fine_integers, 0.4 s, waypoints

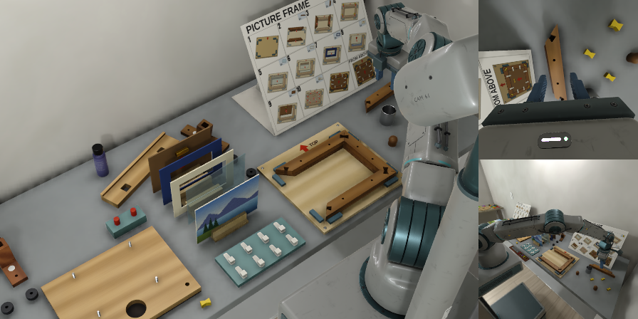R 585 -495 64, 2 -16 -99, -100 -7 -1, 43. Base. Camera -302 643 1224, 55 -40 -73, -58 -81 0
58486,-49498,6417,22110,-20670,1885,4327,0,0,0

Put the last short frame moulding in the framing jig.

58882,-50152,5199,22606,-20041,1940,4327,-17,0,0
